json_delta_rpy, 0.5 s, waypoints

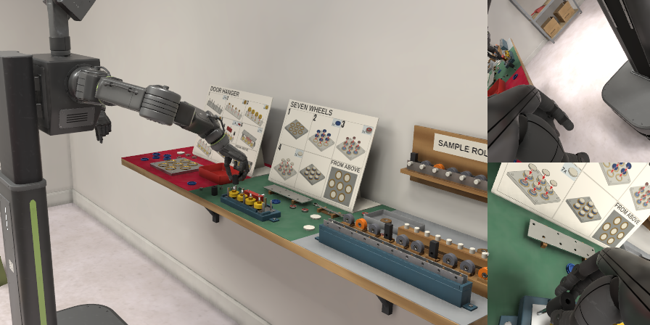R 454 -408 82, 0 0 -100, 87 -50 0, 14, tips 12 24 105, 21 50 106, 5 51 106, -8 36 48, -18 35 43. L 312 357 78, 0 0 -100, 14 99 0, 18, tips 13 -18 104, 13 -61 106, 6 -37 62, -8 -34 55, -18 -33 50. Base. Camera -619 -1915 640, 57 78 -27, 81 -59 1

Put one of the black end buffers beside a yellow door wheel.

{"right": {"position": {"x": 0.5, "y": 0.6, "z": -16.0}, "grip": 0.01, "thumb": {"thumb_x": 1.4, "thumb_y": 10.4, "thumb_z": -1.9}, "index": {"index_x": -1.6, "index_y": -6.9, "index_z": -2.1}, "middle": {"middle_x": -0.1, "middle_y": -4.1, "middle_z": -1.5}, "ring": {"ring_x": -0.1, "ring_y": -0.1, "ring_z": 0.2}, "little": {"little_x": 0.2, "little_y": 0.0, "little_z": 0.0}}, "left": {"position": {"x": 0.1, "y": 0.6, "z": -0.3}, "rotation": {"roll": 0.1, "pitch": 0.3, "yaw": 0.0}, "grip": 0.23, "thumb": {"thumb_x": 0.2, "thumb_y": 0.2, "thumb_z": 0.2}, "index": {"index_x": -0.2, "index_y": 0.3, "index_z": -0.2}, "middle": {"middle_x": 0.0, "middle_y": -0.1, "middle_z": 0.2}, "ring": {"ring_x": -0.1, "ring_y": -0.2, "ring_z": -0.8}, "little": {"little_x": 0.2, "little_y": 0.0, "little_z": 0.2}}, "base": {"forward": -0.1, "left": 0.0, "turn_left": 0.0}}
